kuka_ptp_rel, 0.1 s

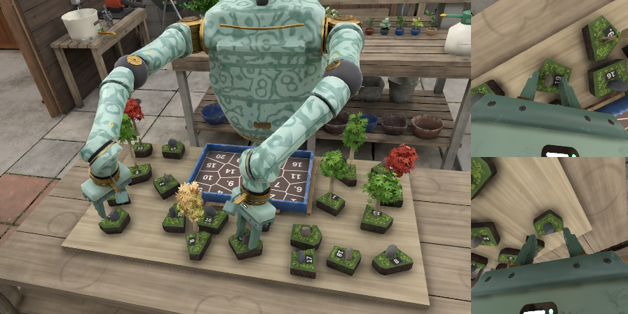R joints 101 17 -122 37 -106 104 -81, 624 -313 113, -10 -24 -97, 91 -42 1, 52. L joints 101 5 -123 53 -81 62 -16, 632 49 68, 19 -17 -97, -65 -76 0, 40. Torso joints 355. Base. Camera 1210 227 794, -75 -24 -62, -24 97 -9

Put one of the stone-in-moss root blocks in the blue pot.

R: PTP_REL {A1 0.02, A2 0.02, A3 0.00, A4 0.06, A5 -0.01, A6 -0.01, A7 0.04}
L: PTP_REL {A1 0.02, A2 -0.04, A3 0.01, A4 0.03, A5 0.01, A6 0.03, A7 0.05}
L: GRIP(0.0)
